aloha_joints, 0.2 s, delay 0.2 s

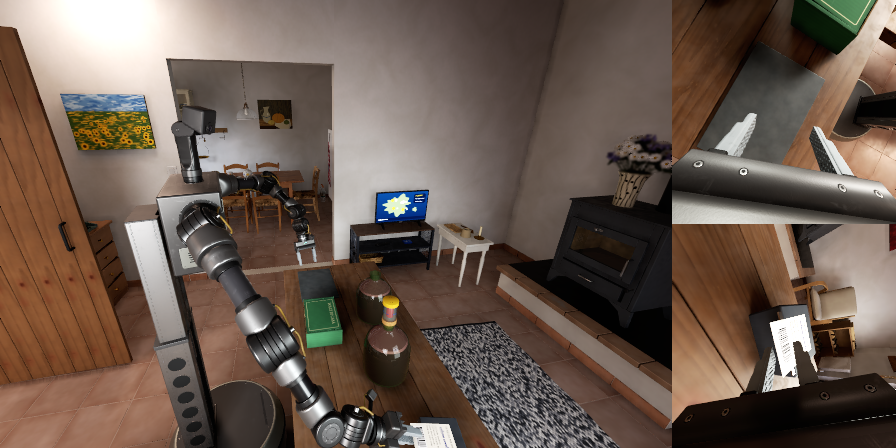R joints 35 56 -108 38 37 -1 31, 537 -702 86, 86 -16 -49, 45 -20 87, 26. L joints 83 40 -124 90 -31 8 56, 525 248 152, 4 -40 -92, -100 -10 0, 75. Torso joints 910. Base. Camera 139 -1095 930, 35 86 -37, 92 -38 0
[1.455, 0.693, -2.173, 1.568, -0.549, 0.143, 0.980, 0.68, 0.617, 0.970, -1.878, 0.670, 0.638, -0.011, 0.538, 0.24, 0.910, 0.000, 0.000, 0.000]

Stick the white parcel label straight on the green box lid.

[1.455, 0.692, -2.173, 1.567, -0.550, 0.143, 0.980, 0.68, 0.643, 0.992, -1.880, 0.707, 0.621, -0.017, 0.522, 0.24, 0.910, 0.000, 0.000, 0.000]
